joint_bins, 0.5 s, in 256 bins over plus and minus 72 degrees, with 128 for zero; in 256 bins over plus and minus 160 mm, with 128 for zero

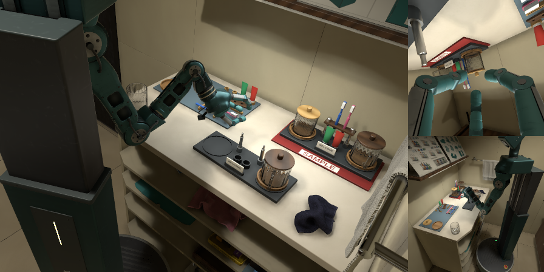R joints 43 14 119 -34 -106 -32, 378 -403 146, 48 -74 -48, 77 8 64, 32, tips 0 -25 152, 21 12 153, -21 12 152. Torso joints 688. Base. Camera -616 -427 821, 77 12 -63, 22 -97 8

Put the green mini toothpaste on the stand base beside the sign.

132 134 122 173 126 182 56 128 128 128 128 128 128 128 128 128 128 128 128 128
